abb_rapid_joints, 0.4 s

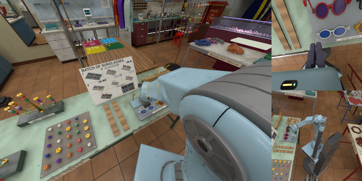R joints -96 13 -62 132 26 30 135, 356 258 136, 25 24 -94, 70 -72 0, 3. Torso joints 450. Base. Head 15 46. Camera 18 205 613, 67 18 -72, 26 -97 0
MoveAbsJ [-96.1,12.8,-62.5,132.1,26.4,29.6,135.5], vmax, fine, tool0;
g_MoveTo 3.2;
Set_torso [450.0];
Set_base [0.0,0.0,0.0];
Set_head [14.8,45.9];

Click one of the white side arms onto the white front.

MoveAbsJ [-90.7,15.4,-57.7,131.1,31.5,29.3,131.0], vmax, fine, tool0;
g_MoveTo 0.0;
Set_head [14.6,46.0];
